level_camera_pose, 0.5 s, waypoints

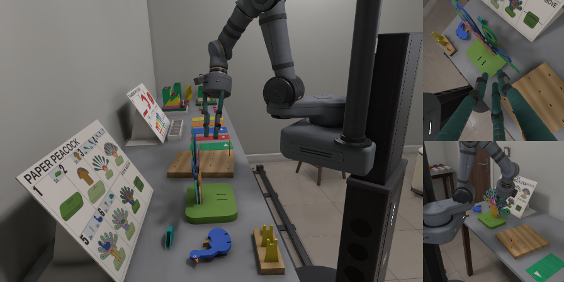R -8 287 924, -13 88 -45, -99 -12 5, 26. Base. Camera 476, -1 32 95, 100 4 0
R498572481487588455401488505026 B500500500

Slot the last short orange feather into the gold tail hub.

R514584528499600495400499509026
